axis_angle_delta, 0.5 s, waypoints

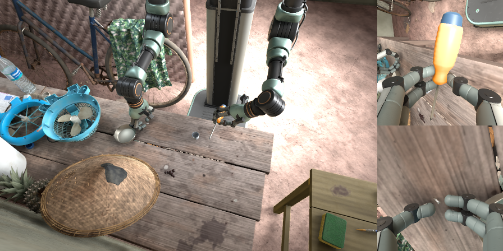R 431 -253 701, -1 0 -100, 93 -36 0, 12, tips 0 -15 130, 12 14 131, -12 14 131. L 370 61 750, 0 -71 -71, 0 71 -71, 11, tips 0 16 144, 12 -14 146, -12 -10 146. Camera 856 131 1497, -49 -21 -85, -28 96 -7

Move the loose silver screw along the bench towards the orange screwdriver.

right position: -0.1 0.0 -0.2; gripper: 0.2; thumb: 0.0 0.6 0.0; index: 0.0 -0.5 0.0; middle: 0.0 -0.5 0.0
left position: 0.1 0.1 0.1; rotation: -0.41 0.54 0.73 0.5; gripper: 0.0; thumb: 0.0 -2.3 -1.2; index: 0.0 2.2 -1.1; middle: 0.0 1.0 -0.4
